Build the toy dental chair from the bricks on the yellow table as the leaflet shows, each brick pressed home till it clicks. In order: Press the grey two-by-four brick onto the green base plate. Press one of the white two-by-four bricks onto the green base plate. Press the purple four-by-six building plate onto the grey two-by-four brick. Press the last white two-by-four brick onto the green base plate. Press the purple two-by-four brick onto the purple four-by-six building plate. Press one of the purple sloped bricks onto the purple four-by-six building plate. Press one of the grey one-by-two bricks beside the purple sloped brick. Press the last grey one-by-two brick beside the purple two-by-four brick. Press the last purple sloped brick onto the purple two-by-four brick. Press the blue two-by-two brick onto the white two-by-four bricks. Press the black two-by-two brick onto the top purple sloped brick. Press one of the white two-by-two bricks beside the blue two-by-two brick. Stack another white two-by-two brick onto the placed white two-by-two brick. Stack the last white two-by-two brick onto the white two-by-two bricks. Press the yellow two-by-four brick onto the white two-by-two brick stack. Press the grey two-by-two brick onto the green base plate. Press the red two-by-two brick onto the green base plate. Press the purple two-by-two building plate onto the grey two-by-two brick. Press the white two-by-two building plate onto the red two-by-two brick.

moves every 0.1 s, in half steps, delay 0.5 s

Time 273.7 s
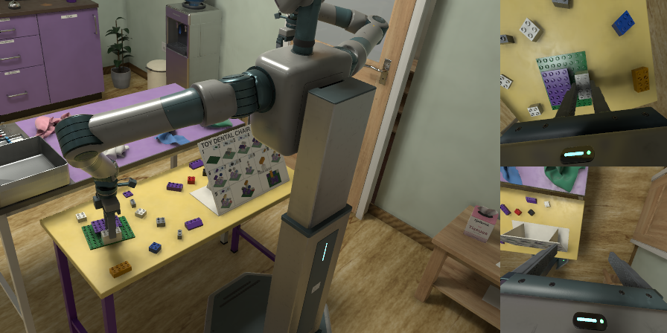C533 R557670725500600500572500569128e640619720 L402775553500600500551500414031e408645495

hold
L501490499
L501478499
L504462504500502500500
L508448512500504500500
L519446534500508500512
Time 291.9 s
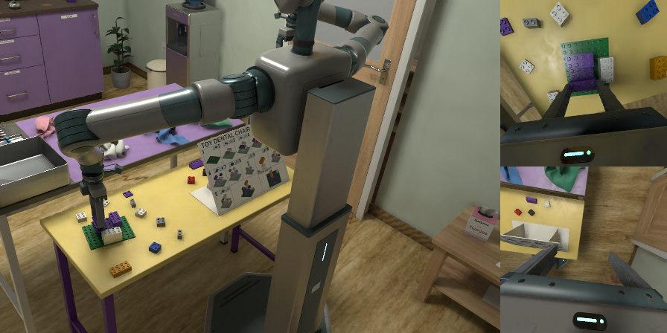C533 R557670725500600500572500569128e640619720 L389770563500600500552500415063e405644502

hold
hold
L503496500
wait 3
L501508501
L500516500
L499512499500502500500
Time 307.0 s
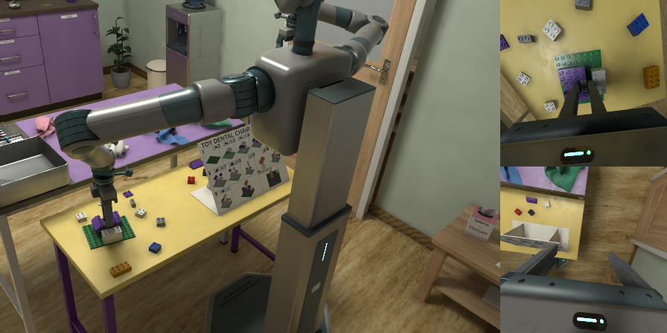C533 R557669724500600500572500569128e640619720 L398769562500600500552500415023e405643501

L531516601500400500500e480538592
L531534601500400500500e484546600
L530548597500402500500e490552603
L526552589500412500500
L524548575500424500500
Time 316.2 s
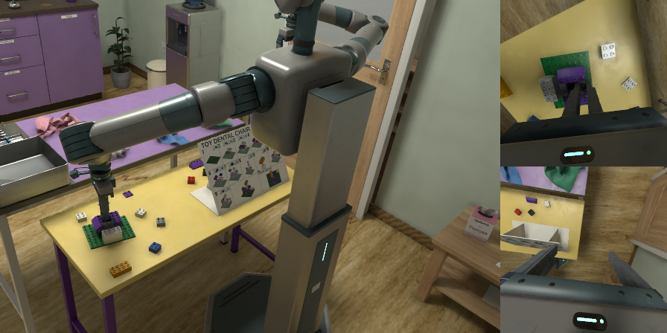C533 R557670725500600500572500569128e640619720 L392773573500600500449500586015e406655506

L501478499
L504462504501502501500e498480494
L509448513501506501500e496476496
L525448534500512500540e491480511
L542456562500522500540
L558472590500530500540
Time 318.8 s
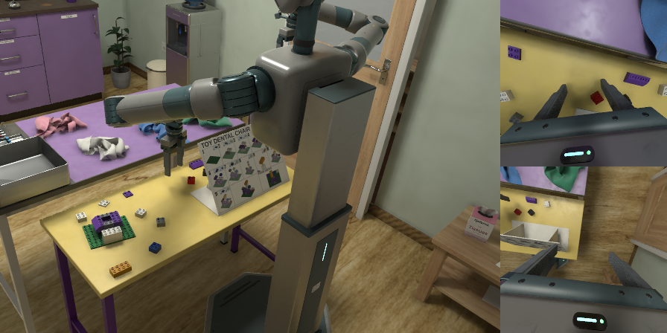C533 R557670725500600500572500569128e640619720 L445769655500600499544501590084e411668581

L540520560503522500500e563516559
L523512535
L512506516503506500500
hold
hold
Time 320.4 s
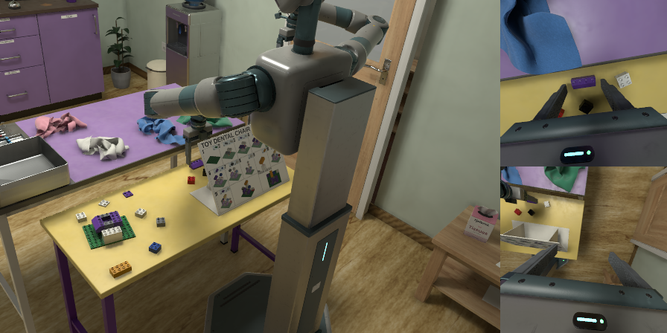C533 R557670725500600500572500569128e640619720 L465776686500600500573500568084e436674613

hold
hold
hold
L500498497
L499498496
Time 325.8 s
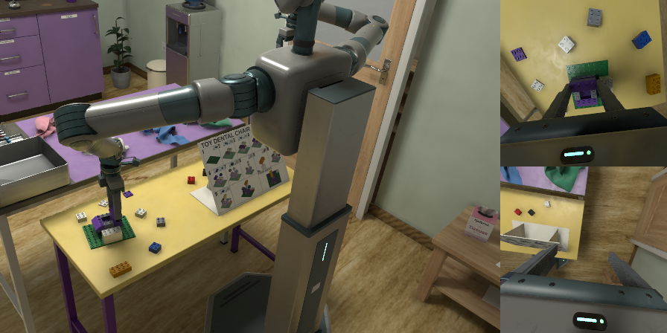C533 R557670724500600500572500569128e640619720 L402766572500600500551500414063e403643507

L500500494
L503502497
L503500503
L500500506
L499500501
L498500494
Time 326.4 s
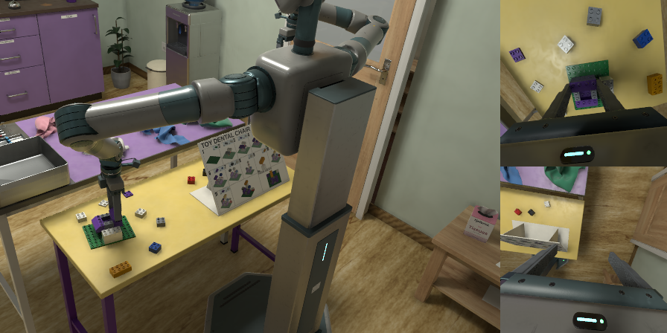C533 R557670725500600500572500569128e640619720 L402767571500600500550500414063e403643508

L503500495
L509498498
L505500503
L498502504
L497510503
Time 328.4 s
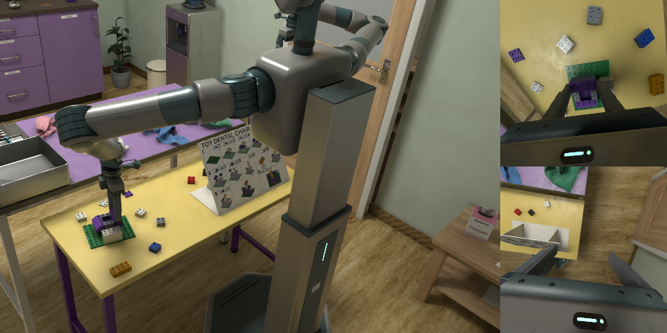C533 R557670725500600500572500569128e640619720 L402768572500600500550500413063e403644508

hold
L501498499500500500500
L501492499
L500480500
L503464497500498500500
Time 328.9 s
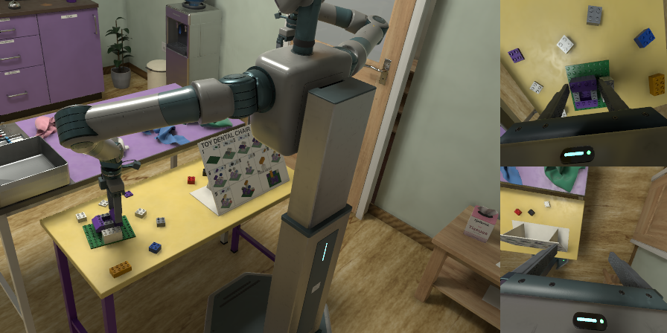C533 R557670725500600500572500569128e640619720 L402769571500600500550500413073e403644508

L510450494500496500500
L528448483500488500500
L552456468500478500500
L575472452500468500480e521490452
L590482442500460500500e526494445
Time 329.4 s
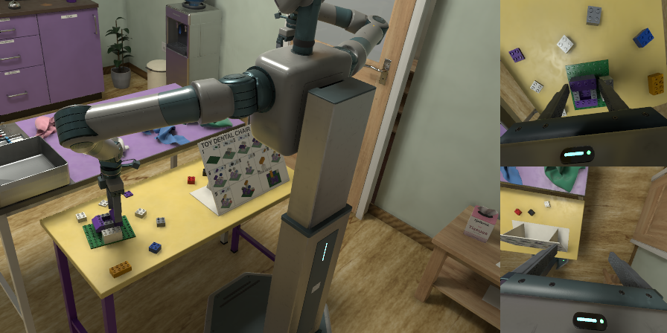C533 R557669725500600500572500569128e640619720 L402767571500600500550500413073e403644507

L596500436500456500500e526502451
L597522438499456499500e521514463
L596546439499458499500e514524480
L596562439500458497500e509528489
L590568442501460499500
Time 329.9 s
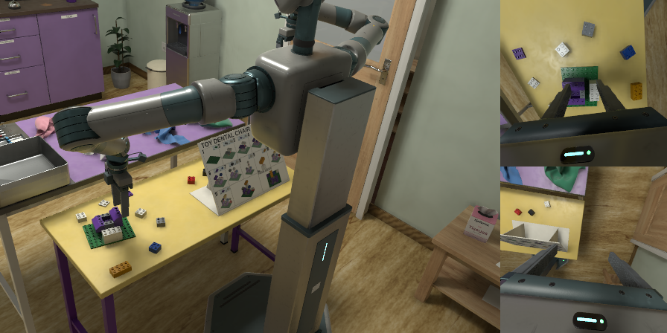C533 R557669724500600500572500569128e640619720 L411758566500600500561500421052e406640498

L581564447500464500500
L568552456500470500500
L550536469500478500500
L531522481
L516510491
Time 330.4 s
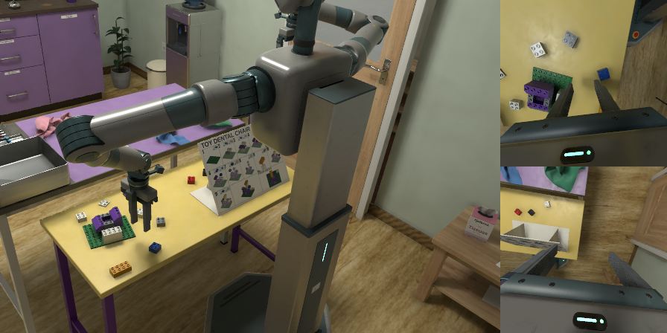C533 R557669725500600500572500569128e640619720 L430766553500600500583500444053e410643491

hold
hold
hold
L501512499
L501526499
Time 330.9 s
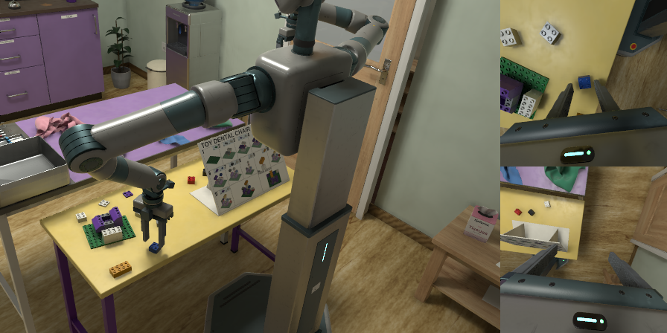C533 R557669724500600500572500569128e640619720 L442775545500600500591500460053e411650491

L501532499
L501528499
L500518500
hold
L501502499
hold
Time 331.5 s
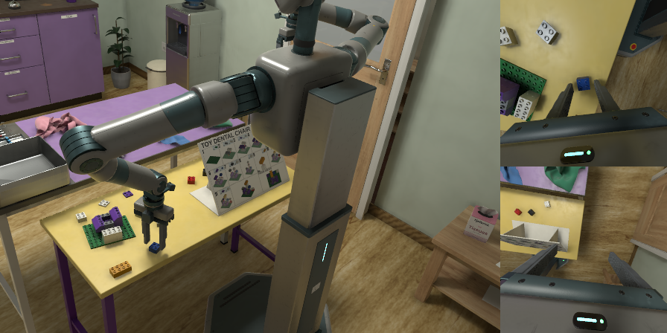C533 R557670724500600500572500569128e640619720 L442778545500600500592500460053e411651492

hold
L501498499500500500460
L501498499500500500460
L501498499500500500465
hold
L499494499
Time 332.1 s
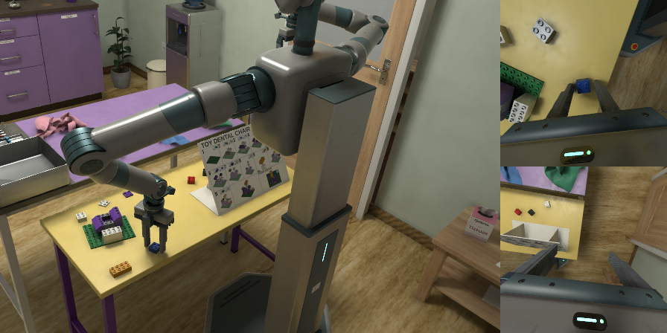C533 R557670724500600500572500569128e640619720 L442781545500600500592500460053e411654494

L499482499500502500500
L486468502500508500500e507480478
L466454504500516500500
L440446508501526499500
L417442512500534500500
L403440514500540500500
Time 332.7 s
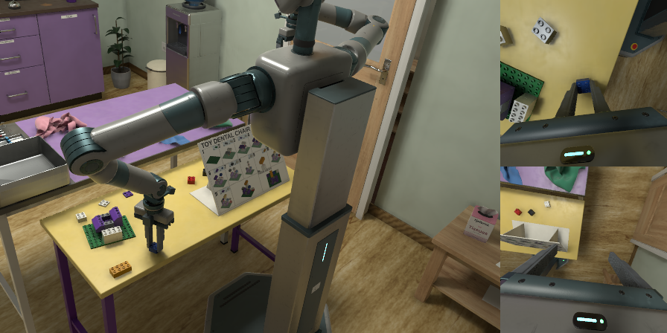C533 R557670724500600500572500569128e640619720 L442780545500600500592500460031e411654494

L397440517500544500500
L393452515501546501500
L396472515501546501500
L397496514501544501500
L406514514500540500500
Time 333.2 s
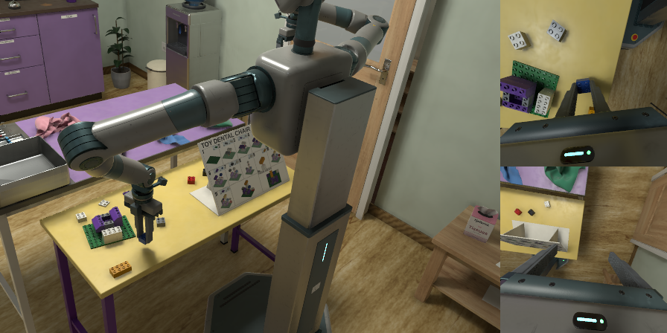C533 R557670724500600500572500569128e640619720 L431771547500600500584500445031e412646488

L420522512500534500500
L441518509501526501500
L464512505500516503500
hold
L494500500
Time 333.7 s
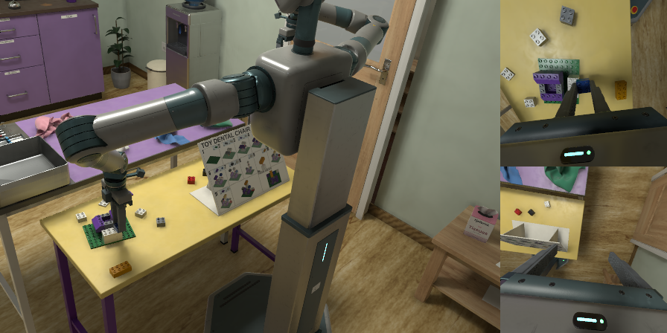C533 R557670724500600500572500569128e640619720 L409764550501600500562500422031e413640486

hold
hold
hold
L501510499
L501518499
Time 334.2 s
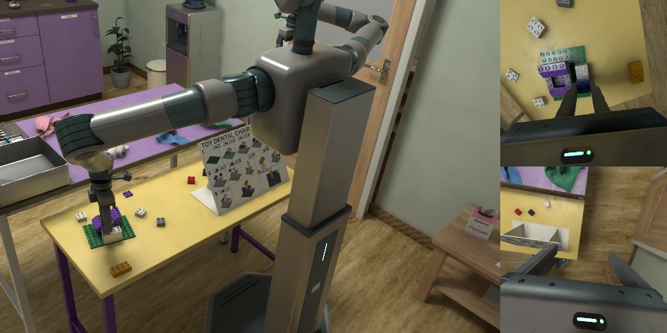C533 R557670724500600500572500569128e640619720 L399768552500600500550500413031e410641491

L502512496
L500500494
L503502495
L504504496
L504504502
L503502503
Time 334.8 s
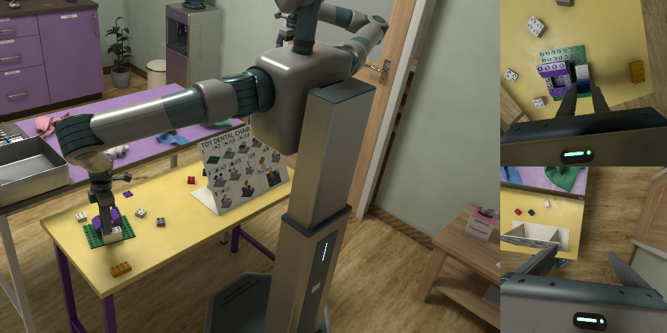C533 R557670724500600500572500569128e640619720 L399769552500600500550500413031e410642492

L499502499
L498504491
L502502493
L509502495
L506502500
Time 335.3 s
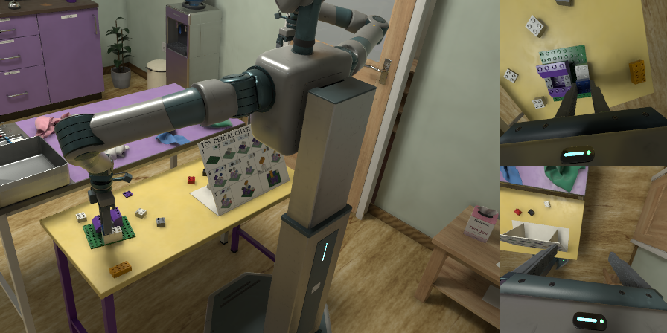C533 R557670724500600500572500569128e640619720 L399769552500600500550500413031e410642492

L500504503
L499510501
L499516499
L500520497
L500526497e492506515
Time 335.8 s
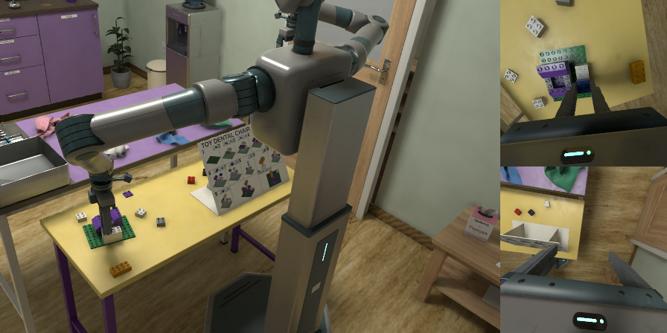C533 R557670725500600500572500569128e640619720 L399769552500600500550500413031e410642491

hold
hold
L500518497
L502512496
L502510496
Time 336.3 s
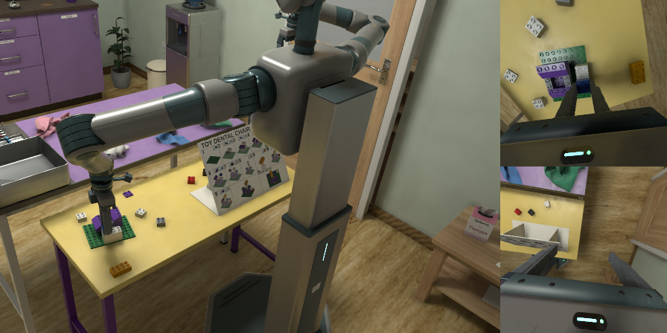C533 R558670725500600500572500569128e640619720 L399769552500600500550500413031e410642492

hold
hold
hold
L500498497
L501488499
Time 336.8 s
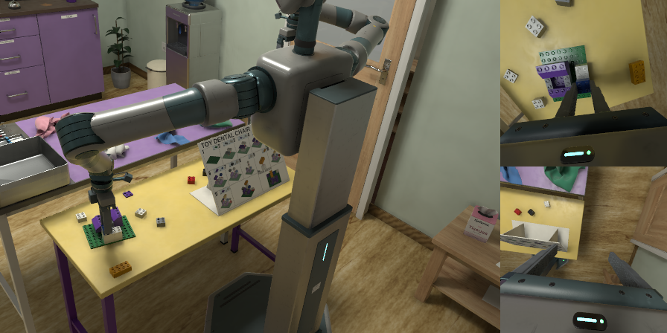C533 R557670725500600500572500569128e640619720 L399769552500600500550500413031e409642493

L501486499
L501490499
L503506497
L501516499
L504510499
L506500500
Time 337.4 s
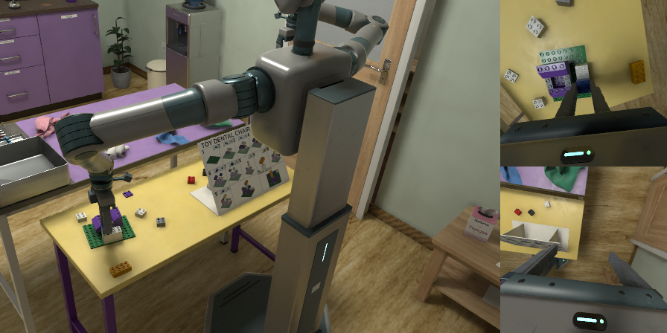C533 R557670725500600500572500569128e640619720 L399768552500600500550500413031e409642492

L503498500
L499500501
L495500497
L496498493
L503498495
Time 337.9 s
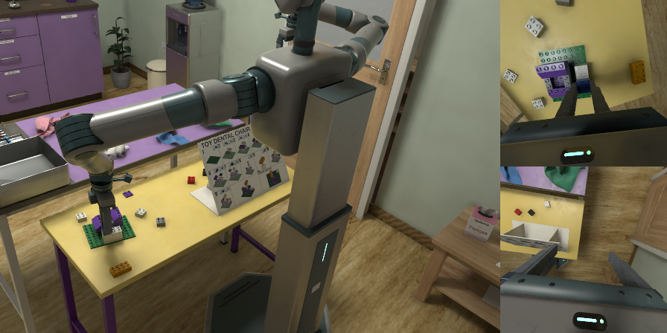C533 R557669724500600500572500569128e640619720 L399769552500600500550500413031e409642492

L510500499
L505498506
L498498507
L496498501
L498500491
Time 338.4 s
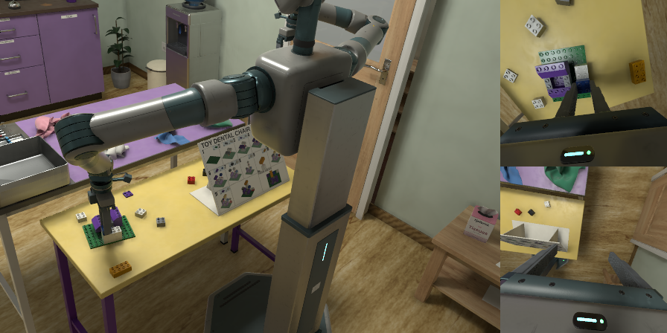C533 R557669724500600500572500569128e640619720 L399769552500600500550500413031e409642492

L501506492
L503512497
L504516499
L503520500
L503516500
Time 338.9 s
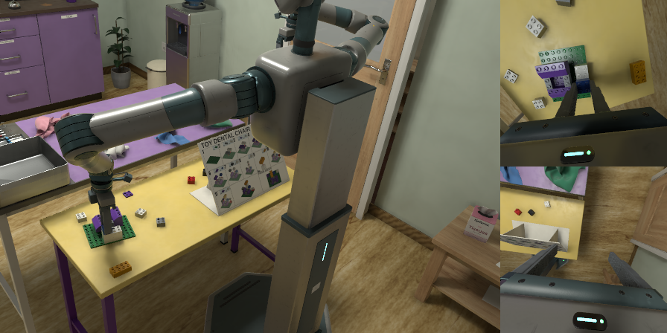C533 R557670724500600500572500569128e640619720 L399769552500600500550500413031e409642492

hold
L503510497
L503502497
hold
hold
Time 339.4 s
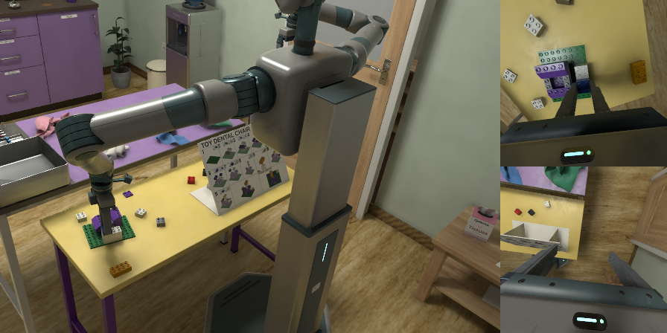C533 R557670724500600500572500569128e640619720 L399770552500600500550500413031e409642492

hold
hold
hold
L503500500
L503500500501500499510
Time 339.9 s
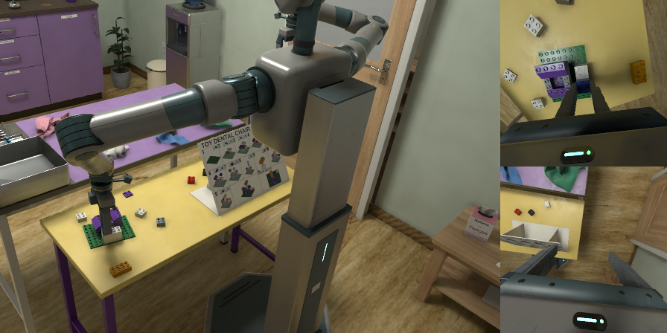C533 R557670725500600500572500569128e640619720 L399770552500600500550500413031e409642492

hold
hold
L501500499
L501492499
L501480499
L502460506500502500500
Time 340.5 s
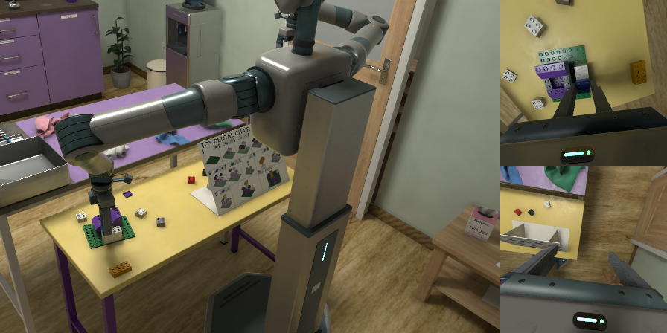C533 R557670724500600500572500569128e640619720 L399770552500600500550500413041e410642492

L506442516
L513440539500504500512
L523448571500506500500e479492537
L534464601500508500500
L541480621499510499500
L546492627499512499500
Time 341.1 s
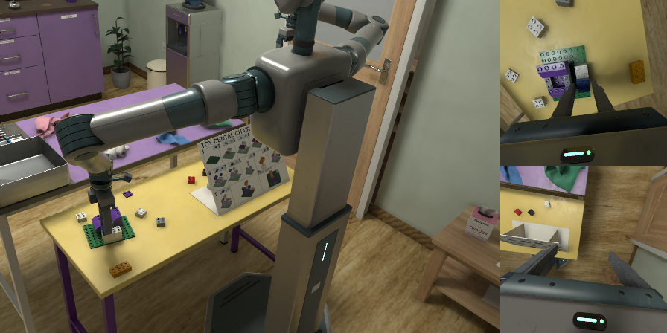C533 R557669724500600500572500569128e640619720 L399767552500600501550500413041e410641491

L550502629500512500500
L553508626500512500500e463526630
L559514627501510501500
L561516625500510500500
L564520623500512500500
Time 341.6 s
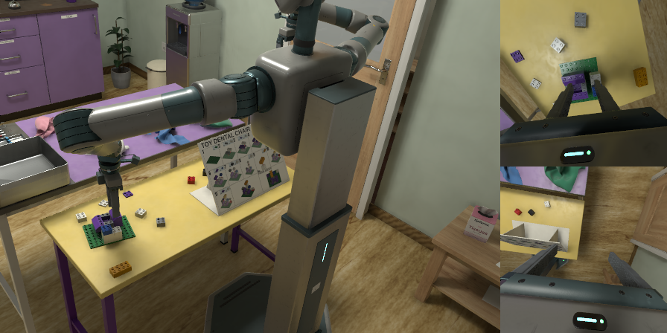C533 R557669724500600500572500569128e640619720 L404758567500600500546500411053e406640498

L568520622500512500500
L570520617501512501500e502536635
L574520616503512500500e509532634
L575518615503512500500
L580520614501512499500
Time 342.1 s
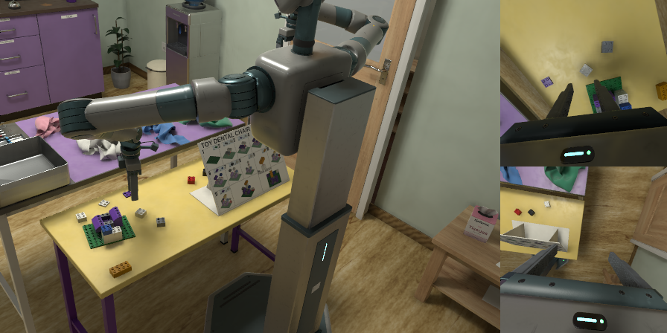C533 R557670724500600500572500569128e640619720 L415760595500600500538500408053e399647525

L581520612500510500500
L584520607500510500500
L587520607501512501500
L590518605503512500500e552532619
L593520602503512500500
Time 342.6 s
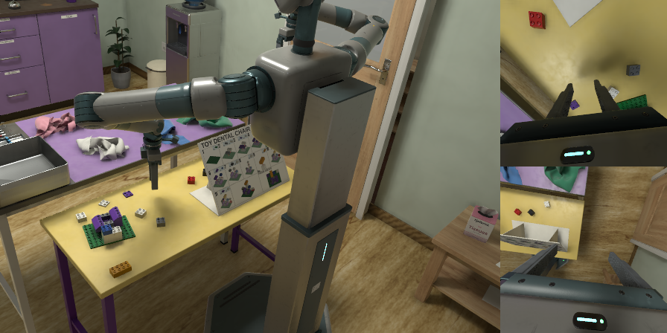C533 R557670725500600500572500569128e640619720 L430764620500600500530500405053e399654553

L595518598503510500500
L598520595500510500500
L597518591500510500500
L593518583500510500500
L578512570503510500500e568520576
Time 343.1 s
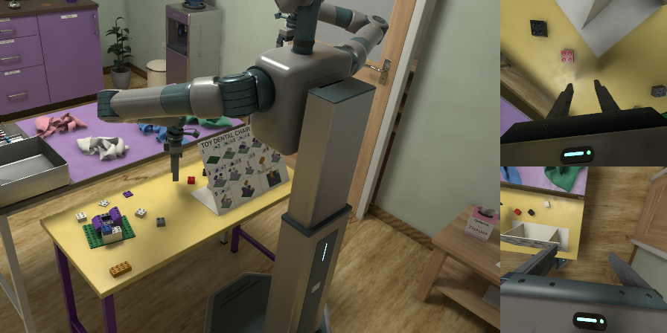C533 R557670725500600500572500569128e640619720 L448769644500600499522499402053e408662580

L558508550e551512554
L537506529
hold
hold
hold
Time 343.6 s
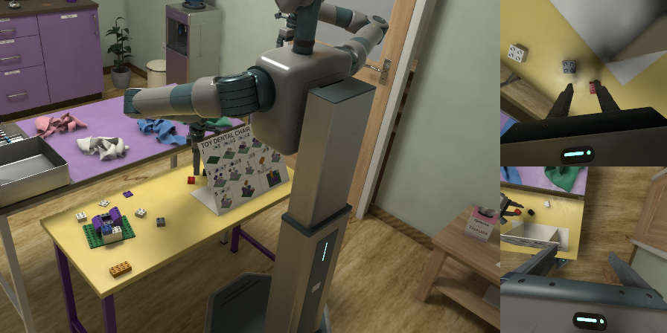C533 R557670725500600500572500569128e640619720 L468774664500600499514499401053e423669602

hold
hold
L500510500500510500500
L497522503500518500500
L497530500500518500500
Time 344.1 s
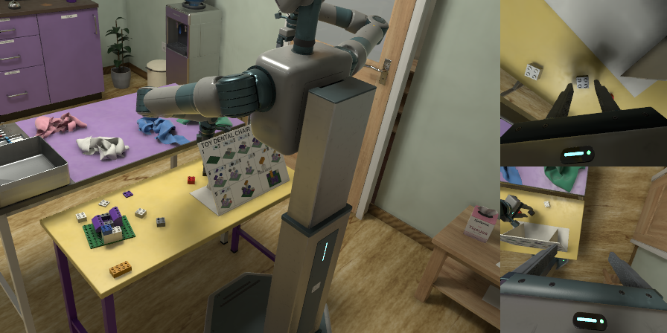C533 R557670725500600500572500569128e640619720 L476775671500600500511500401053e430671609

L497528500
hold
L500508497
hold
hold
hold
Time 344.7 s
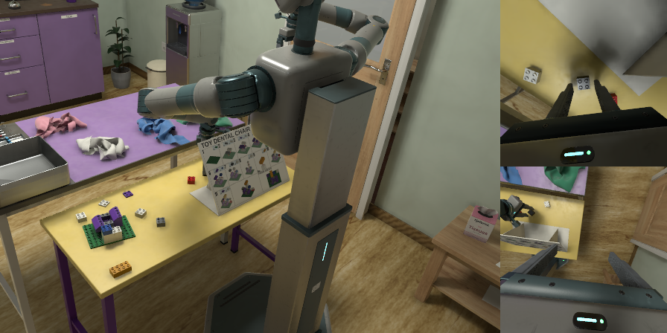C533 R557670725500600500572500569128e640619720 L476778671500600500504500400053e431672610

hold
hold
hold
L497498497
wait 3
L500498497500500500460
L500498497500500500460
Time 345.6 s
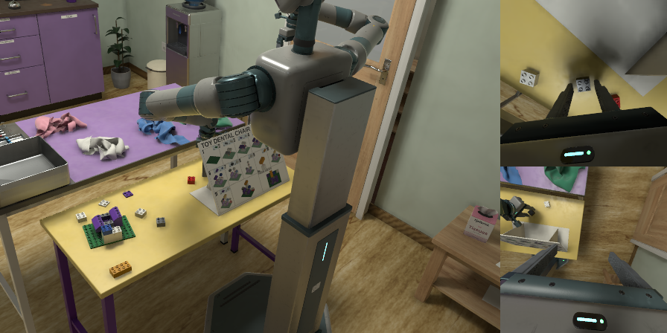C533 R557670725500600500572500569128e640619720 L476781671500600500502500400053e432674610

L500498497500500500460
L500498497500500500490
L500496497500500500490
L500486497500500500490
L496472493
L484454476500496500500
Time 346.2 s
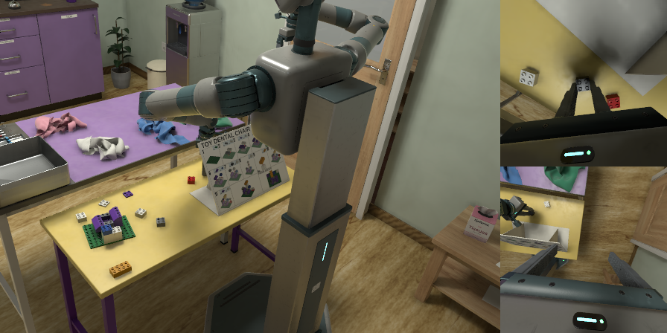C533 R557670725500600500572500569128e640619720 L475781671500600500502500400031e432673609

L470440454500494500500
L450438429500490500500e430454442
L437446408500488500500e422456422
L427460396500486500500e423462408
L423472389499484499500e428468398
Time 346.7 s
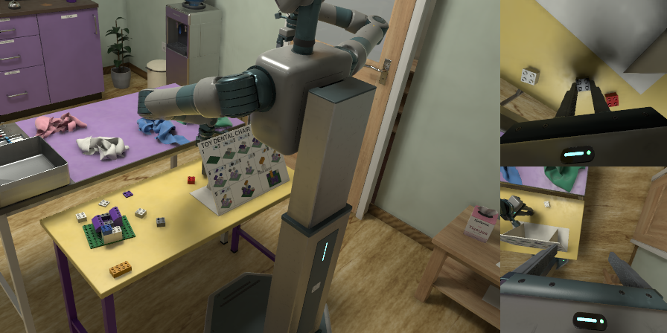C533 R557670725500600500572500569128e640619720 L475778671500600500503500400031e431672609

L422480388499484499500
L422484385499484499500
L422484385499484499500
L420484386500484500500
L420484386499484501500
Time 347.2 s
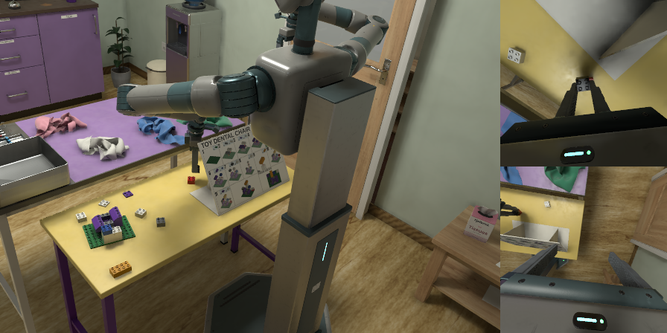C533 R557670725500600500572500569128e640619720 L463767655500600501511501401031e417664596

L420484386499484501500
L422484388500484500500e473464377
L422484388500486500500
L420484386500486500500
L420484386499484499500
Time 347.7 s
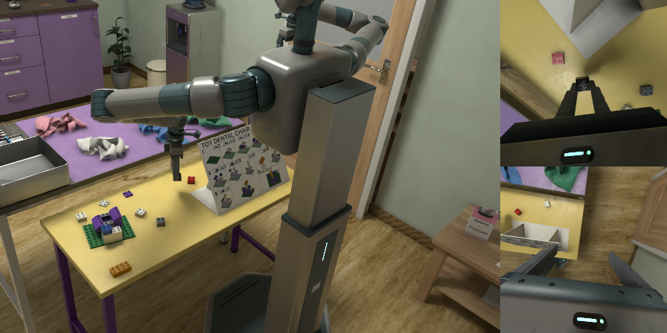C533 R557670725500600500572500569128e640619720 L446764631500600501522501403031e404659571

L420484386499484499500
L422484388500484500500
L423484386499484501500
L422486388499484501500e519464389
L428494395499486501500
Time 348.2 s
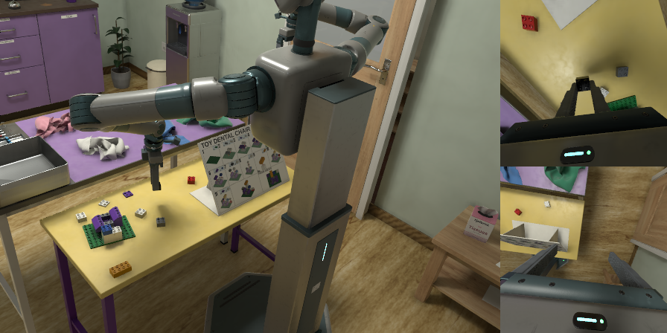C533 R557670725500600500572500569128e640619720 L429761608500600501533501406031e398652543

L437504408500486500500
L453514432
L469518456500494500500
L484514476
hold
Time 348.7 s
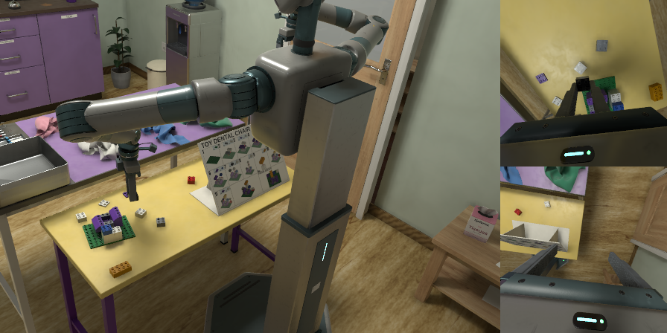C533 R557670724500600500572500569128e640619720 L412758584500600500544500410031e400645516

hold
hold
hold
hold
hold
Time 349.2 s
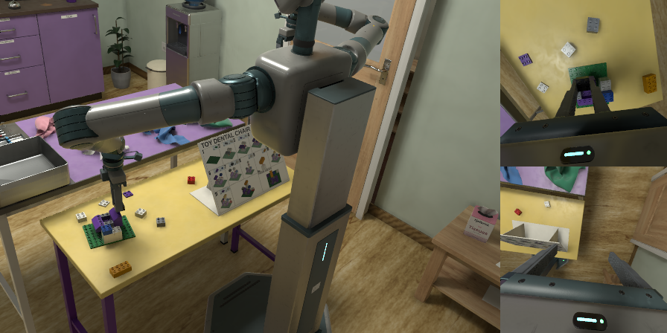C533 R557670724500600500572500569128e640619720 L404761573501600500549500413031e404642505

L503498500
L504498502
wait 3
L501510499500498500500
L501518499
L500512497
L500498494
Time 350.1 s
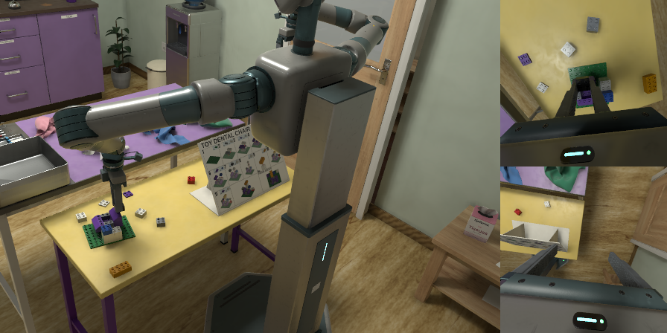C533 R557670724500600500572500569128e640619720 L404761573500600500549500413031e404643505

L502500496
L503502497
L503502503
L500498506
L497500500
